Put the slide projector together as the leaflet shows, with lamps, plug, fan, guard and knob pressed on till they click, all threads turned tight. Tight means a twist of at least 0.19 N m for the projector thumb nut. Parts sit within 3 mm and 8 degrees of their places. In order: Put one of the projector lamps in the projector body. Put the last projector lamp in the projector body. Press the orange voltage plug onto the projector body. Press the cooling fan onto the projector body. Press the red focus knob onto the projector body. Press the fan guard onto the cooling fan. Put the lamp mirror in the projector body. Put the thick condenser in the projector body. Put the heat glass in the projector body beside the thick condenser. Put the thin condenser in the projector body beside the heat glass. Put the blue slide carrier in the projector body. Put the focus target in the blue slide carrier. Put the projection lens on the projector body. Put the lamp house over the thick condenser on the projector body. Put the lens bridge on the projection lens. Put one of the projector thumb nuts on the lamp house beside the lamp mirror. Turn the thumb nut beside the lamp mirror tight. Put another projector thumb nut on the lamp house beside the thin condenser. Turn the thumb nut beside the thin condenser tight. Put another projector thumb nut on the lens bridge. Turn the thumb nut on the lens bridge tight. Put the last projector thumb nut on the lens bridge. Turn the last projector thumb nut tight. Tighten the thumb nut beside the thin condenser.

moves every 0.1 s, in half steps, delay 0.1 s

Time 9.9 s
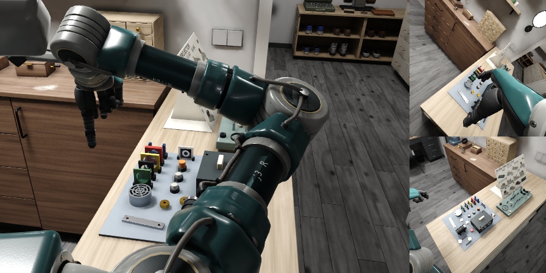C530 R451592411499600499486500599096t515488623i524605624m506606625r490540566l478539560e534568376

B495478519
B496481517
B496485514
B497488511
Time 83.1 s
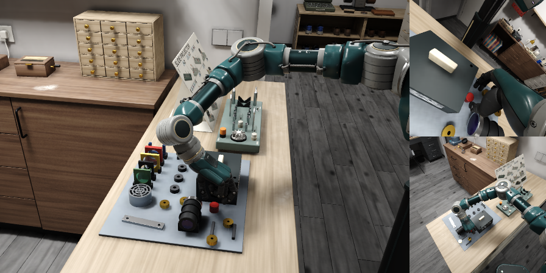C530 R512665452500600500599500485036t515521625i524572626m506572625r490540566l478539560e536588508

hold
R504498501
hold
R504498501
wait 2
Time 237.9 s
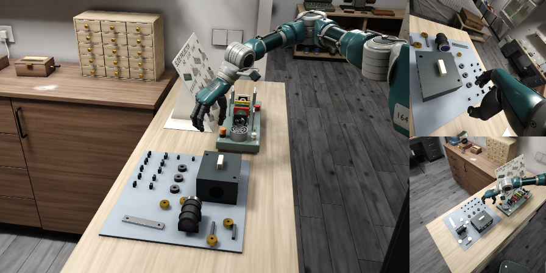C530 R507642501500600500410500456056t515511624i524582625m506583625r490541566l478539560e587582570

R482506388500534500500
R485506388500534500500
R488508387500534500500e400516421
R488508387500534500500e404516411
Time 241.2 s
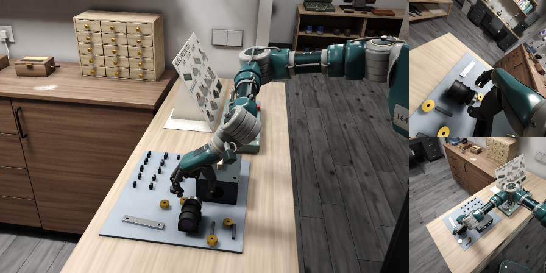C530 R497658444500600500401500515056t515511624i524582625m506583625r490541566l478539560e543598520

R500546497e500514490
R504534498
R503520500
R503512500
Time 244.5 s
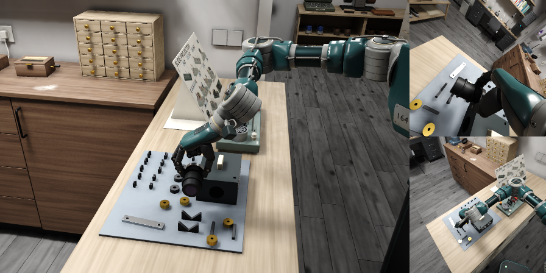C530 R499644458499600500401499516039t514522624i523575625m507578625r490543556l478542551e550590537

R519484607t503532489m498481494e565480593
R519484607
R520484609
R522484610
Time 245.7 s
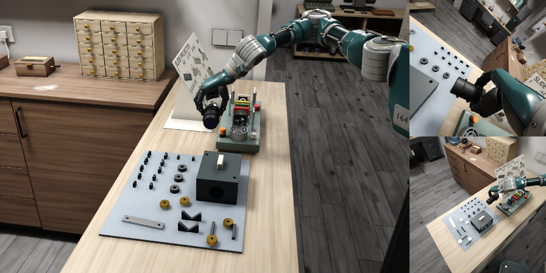C530 R514635532500600500401500515039t514522624i523575625m507579625r490543556l478542551e606578576

R534488607500498500500e590490511
R538490605e586488506
R541492604e577490501
R541490604e572490497
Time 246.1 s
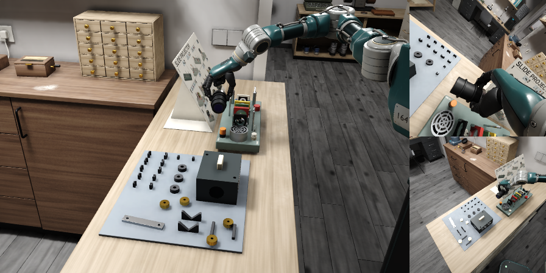C530 R522633555500600500401500514039t514522624i523575625m507579625r490543556l478542551e624576577

R541490604500500503500e565492494
R545494602e556498493
R546494601e550506493
R546494601
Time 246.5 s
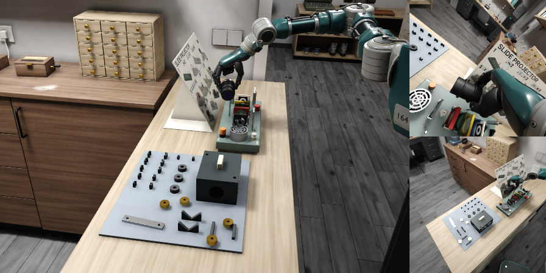C530 R531632577499600500401499514039t514522624i523575625m507579625r490543556l478542551e637575576

R546494601
R546496601
R546496601
R547500599
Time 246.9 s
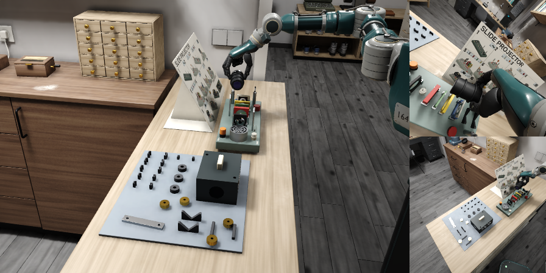C530 R539631597499600499401499514039t514522624i523575625m507579625r490543556l478542551e644577575

R544512594
R531542569
R518568539503500500500t504532489i500488497
R506572515
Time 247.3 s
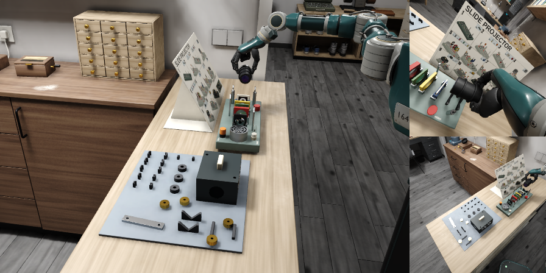C530 R548640616499600500401499514039t514522624i523575625m507579625r490543556l478542551e644583575

R502560501e485534503
R498540496
R498524496
R501510496
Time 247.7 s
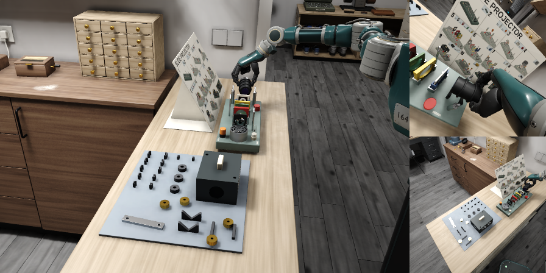C530 R548650616499600500401499514039t515522624i523575625m507578625r490543556l478542551e643588575

R501504496
hold
hold
hold
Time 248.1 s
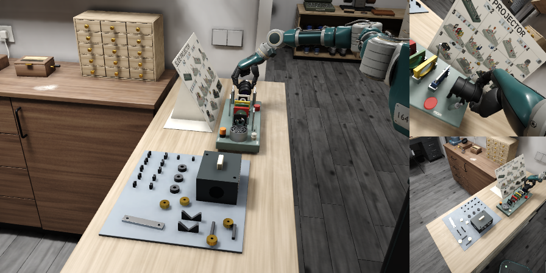C530 R548650616499600500401499514039t515522624i523575625m507578625r490543556l478542551e643588575

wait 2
R496496495
hold
R495498496
hold
R500498497
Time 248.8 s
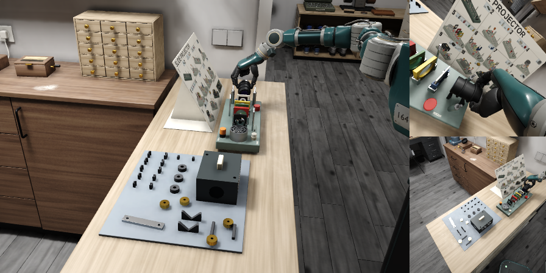C530 R547650616499600500401499514039t515522624i523575625m507578625r490543556l478542551e642588575

hold
hold
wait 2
R500506497502504497500
R499514494506506495500
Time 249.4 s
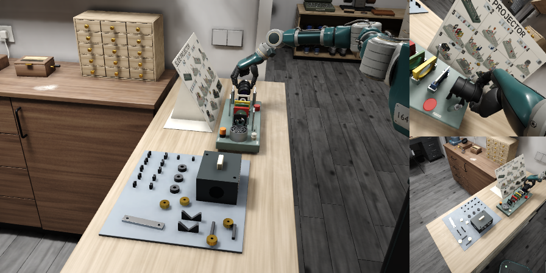C530 R548651616500600501401500515039t515522624i523575625m507578625r490543556l478542551e642588575

R499518494510506493500
R499516494510506493500
R498512496
R498508496
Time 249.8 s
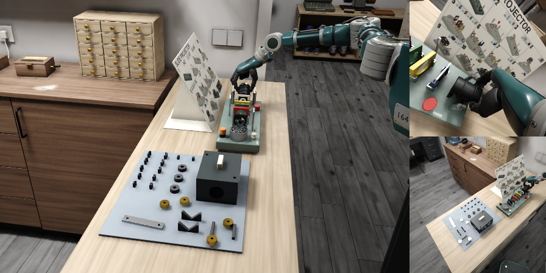C530 R548654616505600507402503519039t515522624i523575625m507578625r490543556l478542551e641584575

R500506497
R501504496
R500502493
R499502492
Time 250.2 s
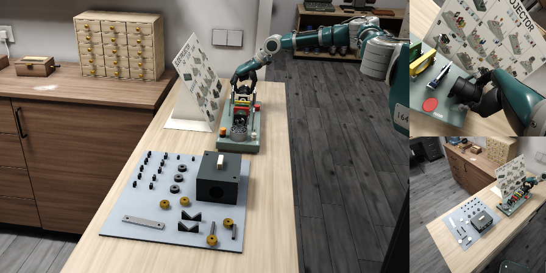C530 R548656616504600507402503519039t515522624i523575625m507578625r490543556l478542551e641585575

R499502492
R499504492496500499500
R501506496490500500500
R500506500486500502500
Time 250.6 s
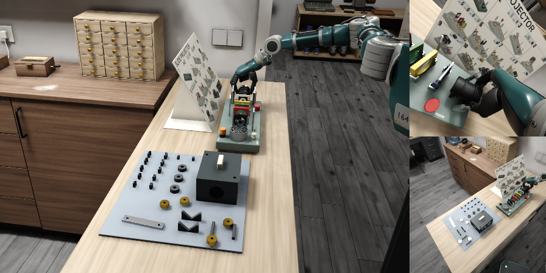C530 R548656615505600505402504519039t515522624i523575625m506578625r490543556l478542551e640586575

R500504500485500503500
R500504497488500503500
R500504497489500501500
R498504499492500501500
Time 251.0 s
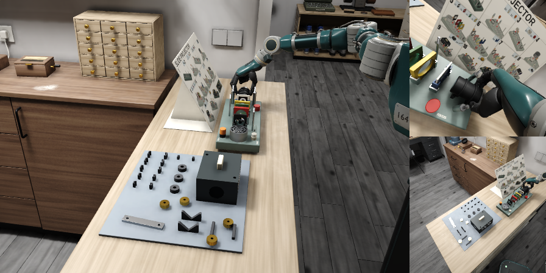C530 R548658615502600493402504519039t515522624i523575625m506578625r490543556l478542551e639590575

hold
R500504497
Rt502532489i501489498
hold
Rt501525493i501491499m499486497
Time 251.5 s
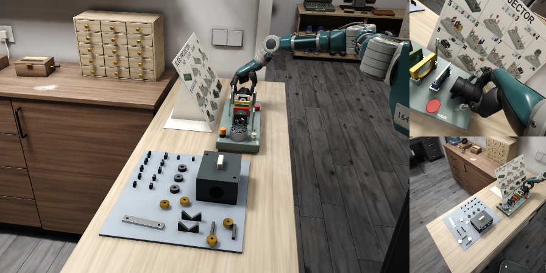C530 R548658615502600492402504519041t515521624i523575625m506579625r490543556l478542551e639590575

Rt500509498i500497499m499495499
R500502497t500499500i500501500m500501500
Rt500499500i500501500m500501500
Rt500498500i500502500m500501500
Rt500499500i500502500m500502500
Rt500498500i500504500m500503500
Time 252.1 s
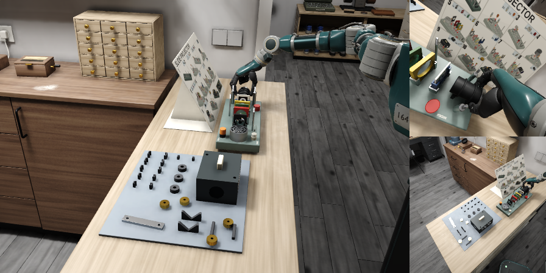C530 R548658616502600492402504519046t515519624i523578625m506581625r490543556l478542551e639590575

R499494494t500498500
R500478497i500503500m500501500
R500456497t500502500i501498500m500497500r500497510l501497509
R499434492500496500500t500504500i501491500m500491500
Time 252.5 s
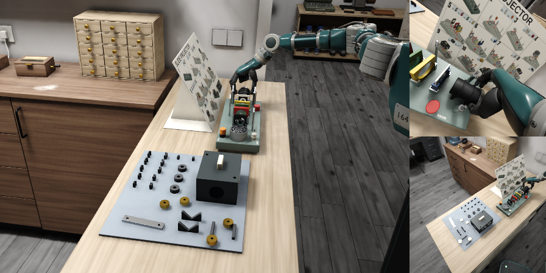C530 R547652615502600492402504518047t515518624i524580625m506581625r490541560l479540555e640589575

R495422481500488500500i500488500m500488500
R484430455502472501500t500504500i500494500m500489500
R471448430502454501500i500496500m500495500r500500501
R464470415502444501500t500503500i500498500m500497500
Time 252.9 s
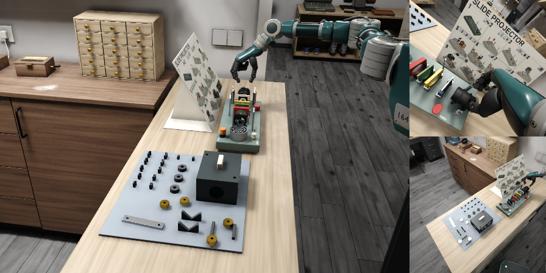C530 R543639605503600493400503494032t515523624i524570625m506570625r490540566l479539560e639586576

R462484411502440504500t500503500
R461492410502440504500t500507499i499497500m500496499r500500499l500500499
R464494409502440504500t499501500i500499500m500499500r500500501l501500500
R464492409500440503500t500507499i500497500m500496499r500500499l500500499
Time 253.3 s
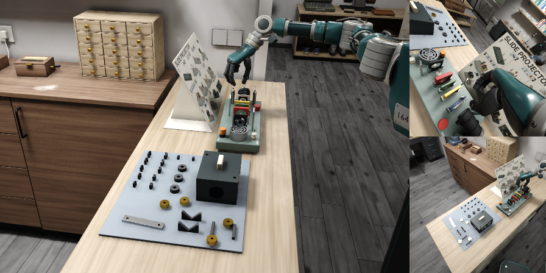C530 R535637586503600496413501451025t515527624i523567625m506567625r490540566l479539559e632588577

R465492410500440503500t500498501i500501501m500501501r500500501l500500501
R468494410502442504500i500501500
R471494410502442504500
R472494408500440503500
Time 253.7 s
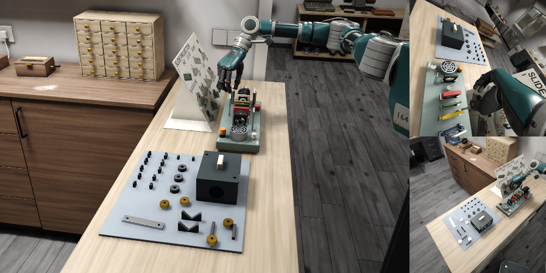C530 R528636567502600498442500418027t515526625i523568625m506568626r490540566l479539560e621588577

R472494408502440501500m500501500
R476496409502440501500l500500499
R479496409500440503500
R482496408500442503500
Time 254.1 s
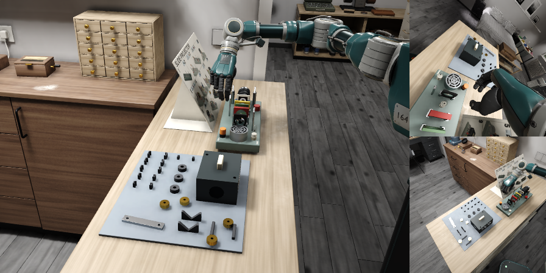C530 R523635548500600500484500401028t515525625i523568625m506569626r490540566l478539559e605585576

R482498408502442501500
R485498408502440501500
R488498407500440500500
R492498406500442500500
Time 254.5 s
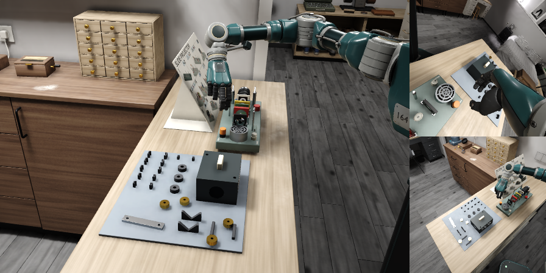C530 R519635531500600500523500403028t515525625i523568625m506569626r490540566l478539559e589582571

R492500406500442503500
R494500405499440502500
R497500405500440500500e420484446
R499502406500440500500e422480440
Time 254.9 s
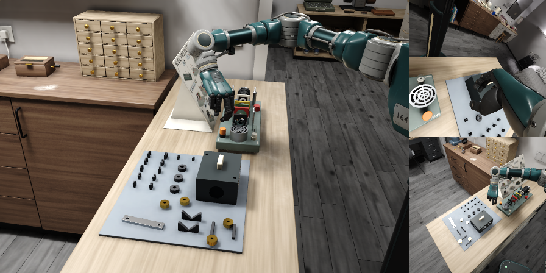C530 R518636511500600500563500422028t515525625i523568625m506569626r490540566l478539559e572579561

R499502406502442501500
R499502406502442501500
R499502406500442500500
R500504412500444500500
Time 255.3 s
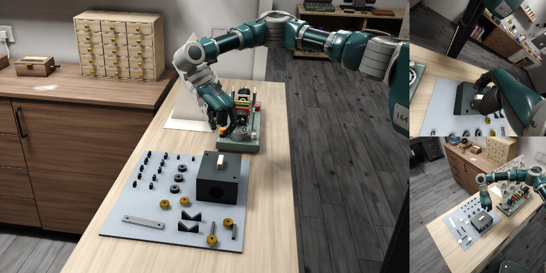C530 R516637489500600500592500461028t515525625i523568625m506569626r490540566l478539559e556577546

R500510422500450500500e449494426
R503522444502464501500
R501532466502480501500
R503532487500490500500
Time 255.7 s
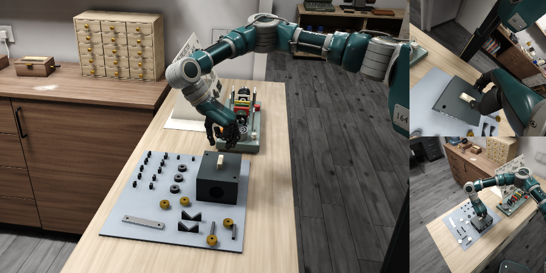C530 R516641478500600501598500483028t515525625i523568625m506569626r490540566l478539559e547577533

R502520497
R503510500
R502504497
hold
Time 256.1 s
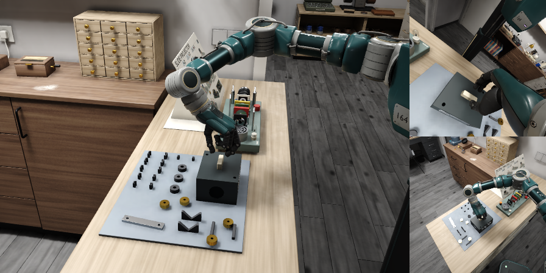C530 R516645478500600500599500484028t515525625i523568625m506569626r490540566l478539559e547578532

hold
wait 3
R506498499
R507498500
hold
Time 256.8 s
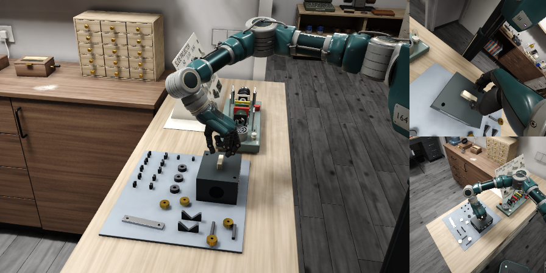C530 R516644478500600500599500484028t515525625i523568625m506569626r490540566l478539559e547578533

hold
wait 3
R503514502
R505528504
R505534504
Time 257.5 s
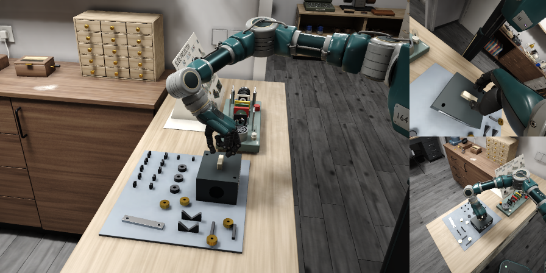C530 R517648479500600500599500484028t515525625i523568625m506569626r490540566l478539559e547580533

R502532501
R503524500
R504516498
hold
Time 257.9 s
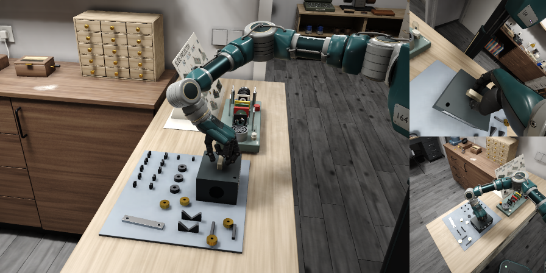C530 R517653479500600500599500484028t515525625i523568625m506569626r490540566l478539559e547582532

R503502500
Rt500504500i500498501m500497500
Rt500506500i500496501m500494500
Rt500506500i500495500
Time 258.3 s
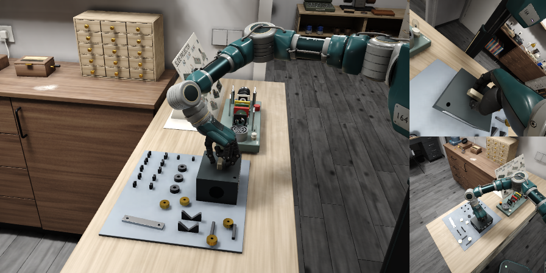C530 R517654479500600500599500484023t515528625i524567626m506566626r490540566l478539559e547582532

Rt500506500i500493500m500494500
Rt500505500i500493500m500494500
Rt500505500i500494500m500494500
Rt500506499i500495499m500499499
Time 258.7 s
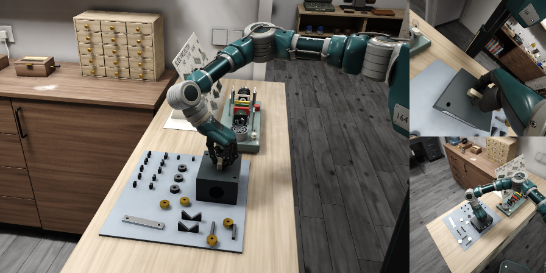C530 R517653479500600500599500484012t515533625i524560626m506560626r490540566l478539559e547582532

Rt500511496i499494497m500495497r500500499
R501500498t502521492i498489496m499490495r500500497l501500497
Rt503529487i497485494m499486493
Rt503527488r500500497
